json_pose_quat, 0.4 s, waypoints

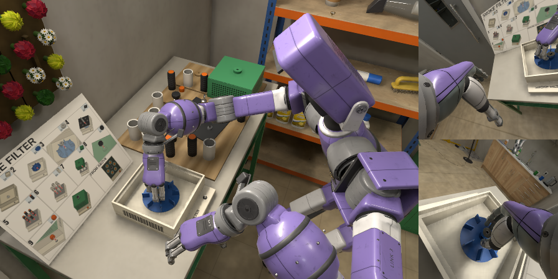R 597 -11 60, -1 -3 -100, 10 99 -3, 33, tips 15 24 125, 23 73 125, 6 71 125, -10 41 61. L 503 253 202, 0 0 -100, -100 0 0, 96, tips 15 12 123, 21 -106 124, 4 -106 125, -13 -107 122. Base. Camera 536 566 882, -11 -69 -72, -99 11 4
{"right": {"position": [0.597, -0.011, 0.060], "rotation": [0.003, -0.048, -0.999, 0.016], "gripper": 0.033, "thumb": [0.015, 0.024, 0.125], "index": [0.023, 0.073, 0.125], "middle": [0.006, 0.071, 0.125], "ring": [-0.010, 0.041, 0.061]}, "left": {"position": [0.503, 0.253, 0.202], "rotation": [0.000, -0.707, 0.707, 0.000], "gripper": 0.096, "thumb": [0.015, 0.012, 0.123], "index": [0.021, -0.106, 0.124], "middle": [0.004, -0.106, 0.125], "ring": [-0.013, -0.107, 0.122]}, "base": [0.000, 0.000, 0.000]}

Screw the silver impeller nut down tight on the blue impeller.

{"right": {"position": [0.597, -0.011, 0.058], "rotation": [0.002, 0.026, -1.000, 0.002], "gripper": 0.032, "thumb": [0.015, 0.023, 0.125], "index": [0.024, 0.070, 0.125], "ring": [-0.010, 0.040, 0.066]}, "left": {"position": [0.504, 0.253, 0.202]}, "base": [-0.001, 0.000, -0.001]}
